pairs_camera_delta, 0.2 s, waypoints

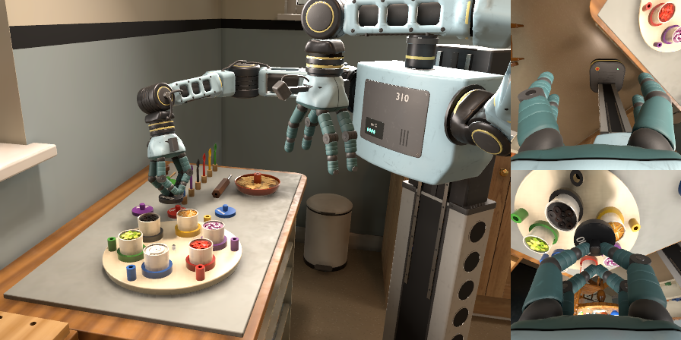R -194 48 1094, 18 98 8, 79 -20 58, 9, tips 19 -13 130, 19 11 130, -19 5 130, -19 -5 130. L 108 -28 776, -2 94 33, -46 -30 84, 112, tips 19 66 131, 19 -66 131, -19 -66 131, -19 66 131. Base. Camera 561, 2 -94 -33

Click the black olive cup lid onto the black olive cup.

R: position x=-54 y=+31 z=-18 rotation rx=+0.3 ry=+5.8 rz=+2.7 grip=-9 thumb thumb_x=+0 thumb_y=+19 thumb_z=-9 index index_x=+0 index_y=-29 index_z=-18 middle middle_x=+0 middle_y=-26 middle_z=-18 ring ring_x=+0 ring_y=+26 ring_z=-18 | L: position x=+0 y=+0 z=+0 rotation rx=+0.1 ry=+0.0 rz=+0.0 | base forward=+0 left=+0 turn_left=+0.0
